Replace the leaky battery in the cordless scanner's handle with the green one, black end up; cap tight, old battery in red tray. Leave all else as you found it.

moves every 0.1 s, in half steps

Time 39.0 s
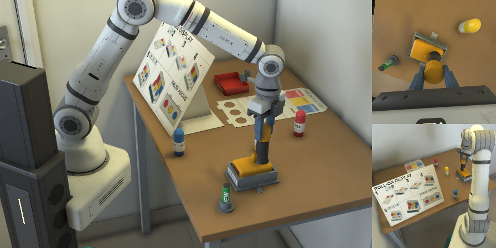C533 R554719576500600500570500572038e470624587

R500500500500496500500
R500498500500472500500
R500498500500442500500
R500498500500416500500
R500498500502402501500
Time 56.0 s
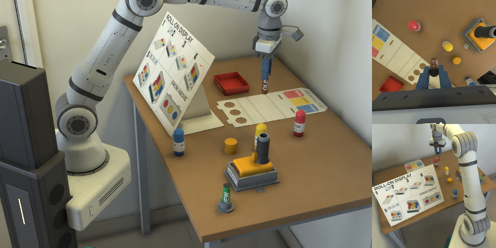C533 R561699630500600500457500410020e472626607

R504512615
R499516616
R492520614
R488524613
R481528609
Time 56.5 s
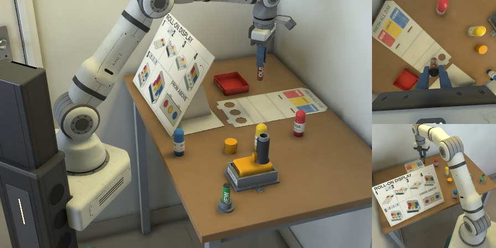C533 R560703660500600500457500410020e477633621

R475532607
R469536606
R465538605
R464540602
R464540602501500498500
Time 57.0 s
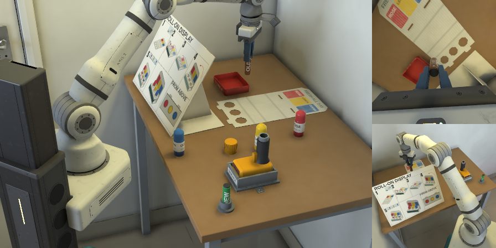C533 R554712685500600500457500410020e478640635

R462540600
R463542598
R467542590
R472542579
R481534555
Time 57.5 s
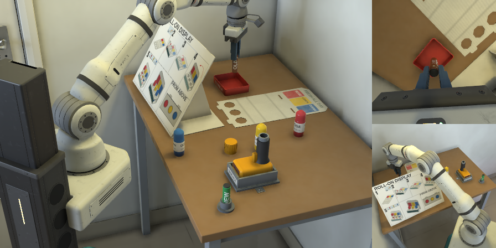C533 R545724712500600500457500410020e478651649

R489524532
R497512512
R497504503
hold
hold
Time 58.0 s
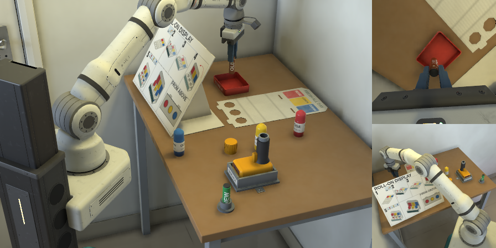C533 R543727716500600500457500410020e478653652

hold
hold
R501510498
R501522498
R500538500
R500548500
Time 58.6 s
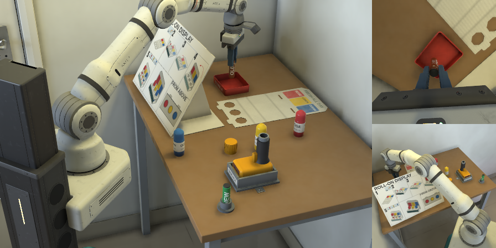C533 R543732716500600500457500410020e478654652

R498546499
R498534499
R500520500
R500512500500500500524
hold
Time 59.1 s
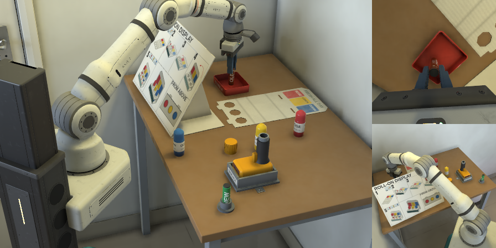C533 R543740716500600500457500410027e479656653

hold
hold
hold
hold
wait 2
R500486500
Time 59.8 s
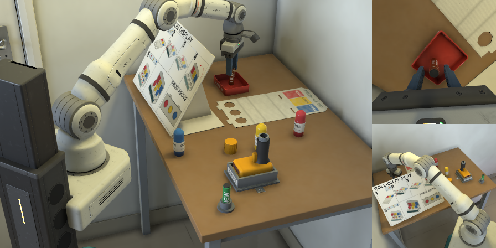C533 R543740716500600500457500410044e479657653

R501470496
R507448483
R514436462500502500500
R524438434500504500500
R531448409500506500500
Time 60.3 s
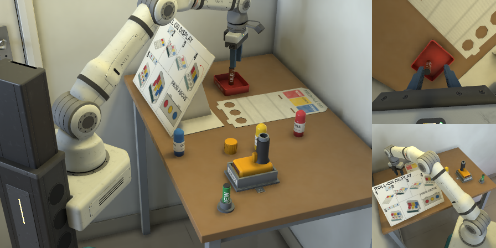C533 R546726706501600500455500411044e478650648

R537456396499506502500
R537460394499506502500
R539462395500504500500
R539462395500504500500
R537462394498506499500
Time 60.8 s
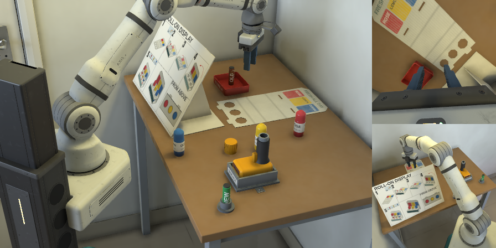C533 R556716679500600501451501413044e479639632

R535464394498506499500
R530466392500506500500
R522470388500506500500
R512476387500506500500
R502482387498506499500
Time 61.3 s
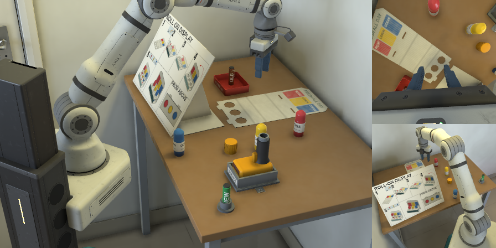C533 R561709650500600501446501416044e477632618

R490488385498506499500
R480494385500506500500
R471500386500506500500
R465504387499506502500
R462506390498506501500
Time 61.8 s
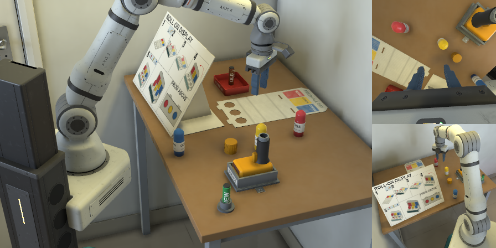C533 R554708620500600501442500419044e469624604

R460506389498506499500
R460508389500506500500
R460510389500506500500
R459512391499506502500
R459514391498506499500
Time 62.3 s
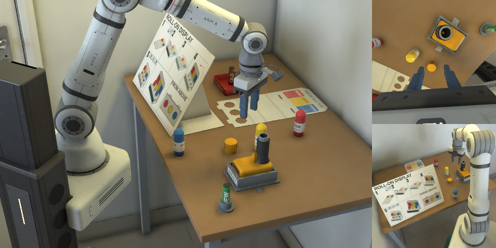C533 R543711592500600501437501422044e459618594

R461518392498506499500
R463524392500506500500
R463528392499506502500
R463530392
R463532394498504499500
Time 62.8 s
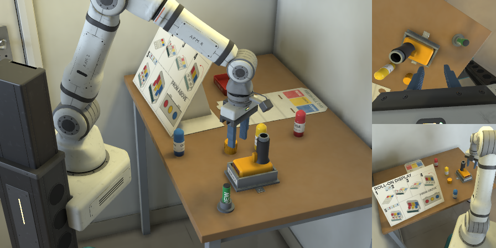C533 R533718564500600500434500425044e454617585

R463536399498506499500
R466538404500506500500
R471538415500504500500
R481534441
R488526468498502501500
